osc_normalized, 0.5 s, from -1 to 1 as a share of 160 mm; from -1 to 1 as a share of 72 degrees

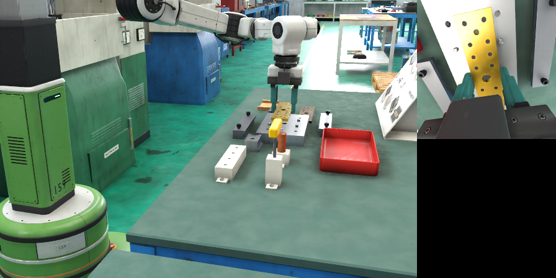R 745 56 72, 0 0 -100, -100 -3 0, 46. Base. Camera 911 -1238 398, -28 91 -31, 96 29 -1

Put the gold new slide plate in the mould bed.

[0.026, -0.080, -0.110, 0.000, 0.000, 0.000, 0.24, 0.000, 0.000, 0.000]
